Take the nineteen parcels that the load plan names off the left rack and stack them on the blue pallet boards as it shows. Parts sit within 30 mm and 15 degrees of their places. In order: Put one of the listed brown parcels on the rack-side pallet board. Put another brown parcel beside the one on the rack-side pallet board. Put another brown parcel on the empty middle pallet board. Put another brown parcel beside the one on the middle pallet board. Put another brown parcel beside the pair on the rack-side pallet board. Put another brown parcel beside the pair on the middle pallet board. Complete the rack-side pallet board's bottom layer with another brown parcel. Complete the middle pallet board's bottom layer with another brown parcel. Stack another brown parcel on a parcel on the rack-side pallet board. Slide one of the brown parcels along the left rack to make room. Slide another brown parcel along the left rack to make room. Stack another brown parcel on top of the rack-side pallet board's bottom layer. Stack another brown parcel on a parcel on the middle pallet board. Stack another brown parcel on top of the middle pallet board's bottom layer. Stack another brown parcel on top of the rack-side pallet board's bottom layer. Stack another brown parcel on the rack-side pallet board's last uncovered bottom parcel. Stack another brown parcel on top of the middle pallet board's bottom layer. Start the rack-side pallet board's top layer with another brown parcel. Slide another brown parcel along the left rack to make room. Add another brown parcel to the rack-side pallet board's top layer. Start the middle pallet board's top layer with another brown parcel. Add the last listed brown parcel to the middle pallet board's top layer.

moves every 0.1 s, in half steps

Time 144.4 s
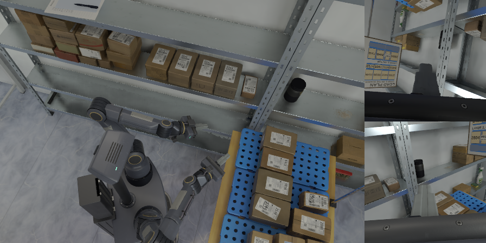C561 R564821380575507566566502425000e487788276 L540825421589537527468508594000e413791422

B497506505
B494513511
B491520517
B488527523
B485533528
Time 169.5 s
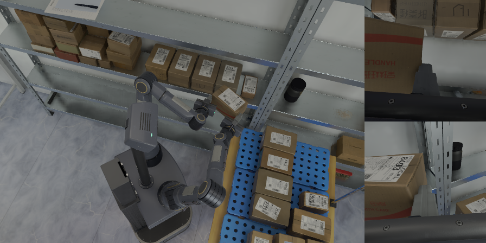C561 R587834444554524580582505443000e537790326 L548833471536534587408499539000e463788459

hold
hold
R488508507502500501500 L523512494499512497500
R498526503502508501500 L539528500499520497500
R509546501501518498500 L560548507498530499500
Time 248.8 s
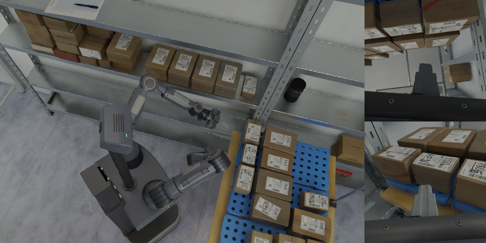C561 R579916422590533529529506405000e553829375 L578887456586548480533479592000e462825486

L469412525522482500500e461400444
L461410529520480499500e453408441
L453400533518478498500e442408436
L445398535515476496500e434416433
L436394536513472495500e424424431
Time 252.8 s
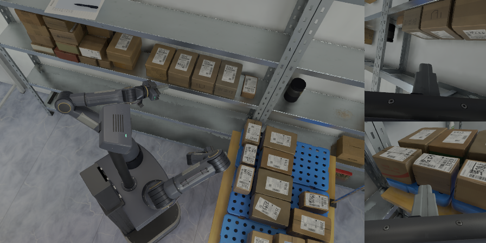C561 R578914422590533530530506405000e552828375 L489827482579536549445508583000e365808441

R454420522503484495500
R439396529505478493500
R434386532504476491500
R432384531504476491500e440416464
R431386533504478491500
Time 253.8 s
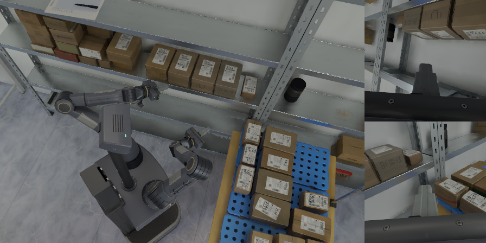C561 R547863437576518563563506422000e525793352 L489827482579536549445508583000e365807441

R431384530506476492500
R431388530506476492500
R432386531506476492500
R434388530504476491500
R443406524503480492500
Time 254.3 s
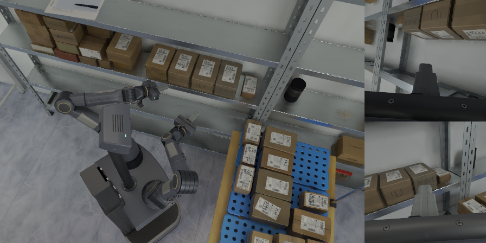C561 R528831446560510579579503439000e511787334 L489827482579536549445508583000e365807441

R457432517503486495500
R477464509
hold
hold
hold
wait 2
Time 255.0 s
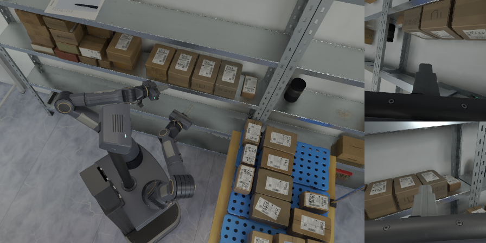C561 R522822449556507583583502444000e508786331 L489827482579536549445508583000e365807441

R502500497
hold
hold
hold
B500502501
B499508505
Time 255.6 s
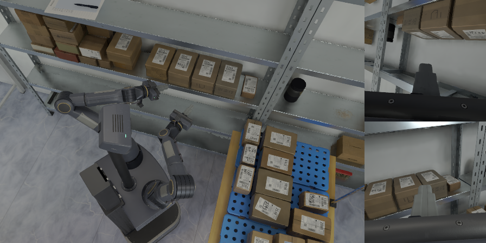C561 R522822449555507583583502444000e508786331 L488827482579536549445507583000e365807442

B498517512
R496500502 B498527518
B497537524
B496545529
B494552534
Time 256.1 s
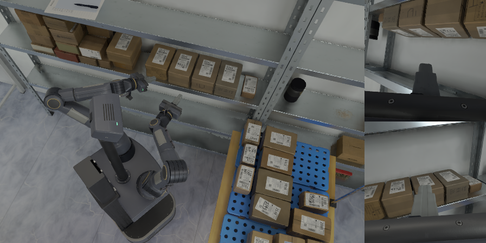C561 R507822465550507587587502450000e501786347 L471827496576537554440507579000e350807447

B494558539
B493563542
B492568546
B491571547
B492572548
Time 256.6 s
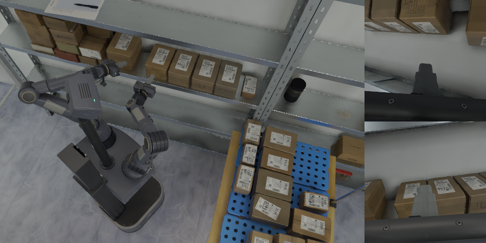C561 R464822501534507594594502465000e480786379 L423827525566536566427508568000e316807455

B492573548
B491573548
B491569546
B492568546
B494561541
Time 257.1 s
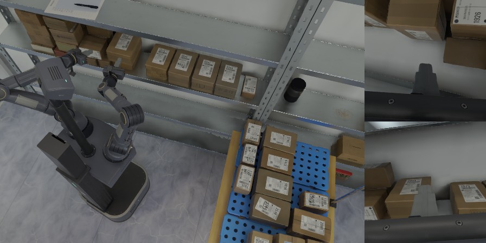C561 R416822528518507598598502482000e453786411 L372827545554536576417508555000e278807459

B494558538
B495549532
B495542528
B497533522
B498524516
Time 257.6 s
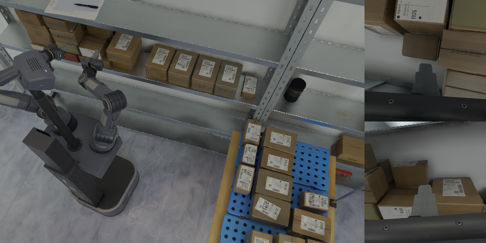C561 R384822541508507599600502492000e431786430 L339827553545536581412508546000e252807457

B499515510
R504500498500498500500
hold
hold
hold
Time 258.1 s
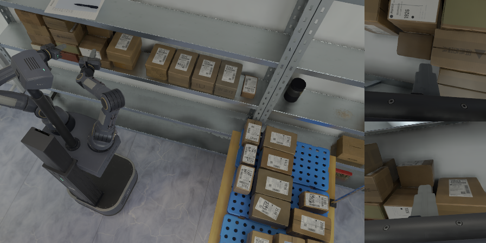C561 R381822542506507600600502494000e428786432 L336827554544536582411507545000e248807457

hold
hold
hold
R503500499 L503500499500498500500
R512504511500494500500 L515502510501486503500
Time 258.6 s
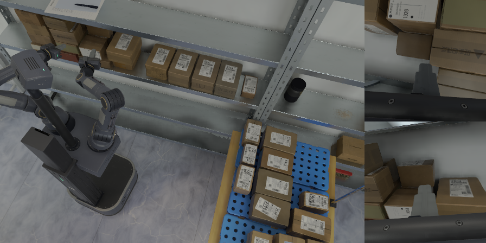C561 R381822542506507600600502494000e428786433 L335827554543536582410508544000e248807457

R525512524497488501500 L533506523501472503500
R543518537494482501500 L554510537501456506500
R552522548494476501500 L568512546501444506500
R555524550494474501500 L571510549502440504500
R554528552493474500500 L569510547503438502500
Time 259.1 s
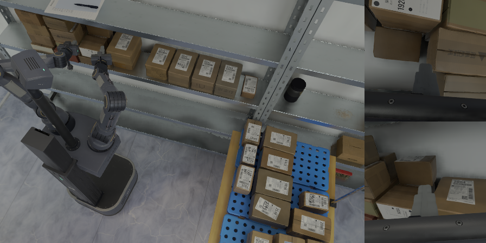C561 R392828553487511599599503513000e430787431 L350829565503537593400503502000e275788477

R551528549491474499500 L566510545505438503500
R549528553493472500500 L566512545504436505500
R540524562494476501500 L551514552503444507500
R521516580497484501500e576558584 L519514568501462506500
R485508596e539548602 L480512586501480503500
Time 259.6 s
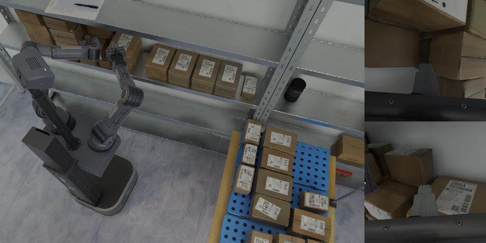C561 R402834571469517594595504531000e447797445 L362833580461535585409500458000e312789505

R461504607 L452510598
R458504604 L447512595
R465502583501500498500 L459508574
R478500553 L474504548
R490498522 L488500521
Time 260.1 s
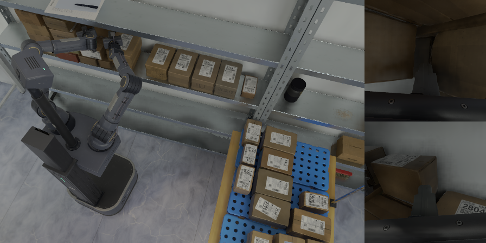C561 R395835592469517593595504531000e443803467 L353835599459535585410500457000e312792511

hold
R498496496500500500500
hold
R498498499
hold
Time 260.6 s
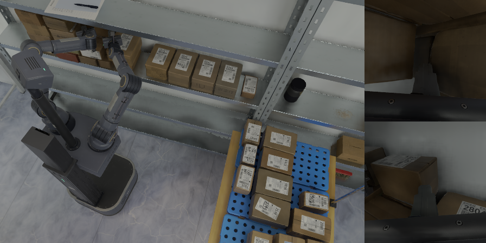C561 R394835592469517593595504531000e443803468 L352835599460534585410500457000e311792511

hold
R497496498
hold
hold
hold
R504498508 L500498510
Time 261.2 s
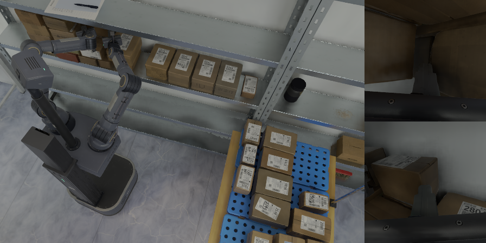C561 R394835592469517593595504531000e442803468 L352835599460534585410500457000e311792511

R510498521 L500498522
R512500532 L497500532
R510500536 L493500532
R507498539 L491498520
R508498542 L494498508
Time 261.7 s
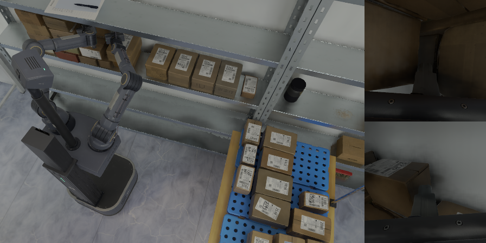C561 R397835601469517593595504531000e443807474 L352835606459535585410499457000e312794514

R508498542 L500498500
R509498540
R505498535 L501498498
R501498527 L503498499
R490498515 L507498497
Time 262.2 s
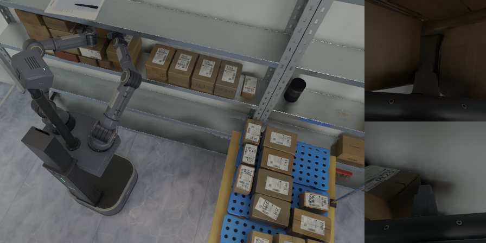C561 R398835611468517593595504531000e441812482 L352835607460535585410500457000e313794514

R482498505 L511498498
R479498498 L514498497
R478496497 L513498499
hold
hold
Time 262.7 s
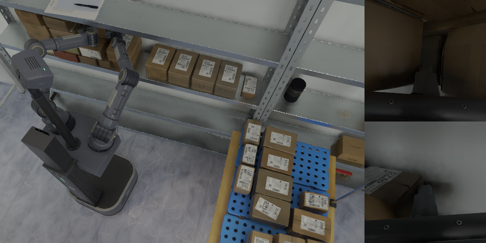C561 R397835612470517594595504530000e438811483 L353835607459534584410499456000e314794515

L511498495
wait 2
R480496494 L512498496
hold
R478492493 L513494495
R478486490 L513488492
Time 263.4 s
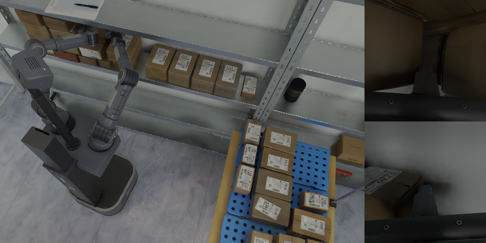C561 R396835612471517594596503529000e437810483 L353835607458534584410499456000e314794515

R478478480 L511480484
R478476465 L511478469
R479480442 L511482445
R480486423 L513490424
R477490409 L509492412
